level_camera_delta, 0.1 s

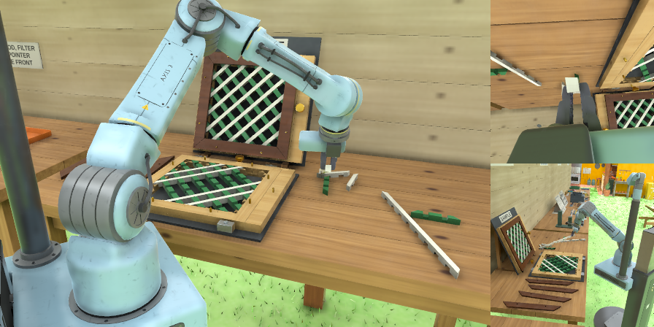R 208 362 896, 6 94 34, -99 0 15, 11. Base. Camera 524, 0 37 93, 100 0 0

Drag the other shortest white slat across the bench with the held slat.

R501498501500500500489 B500500500
